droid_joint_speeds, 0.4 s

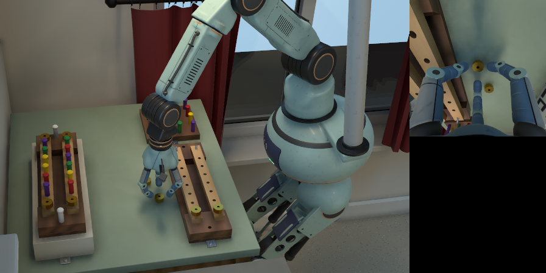R joints -25 32 103 -7 37 66, 431 211 42, 0 0 -100, 81 -58 1, 40, tips 0 -28 147, 24 14 147, -24 14 146. Torso joints 242. Base. Camera 659 1476 1155, -21 -78 -59, -97 22 5

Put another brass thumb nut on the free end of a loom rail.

[0.00, 0.10, -0.01, -0.01, -0.09, 0.02, 0.87, 0.000, 0.028, 0.000, -0.024, -0.013, 0.002, 0.024, -0.012, 0.000, 0.000, 0.000, 0.000, 0.000]
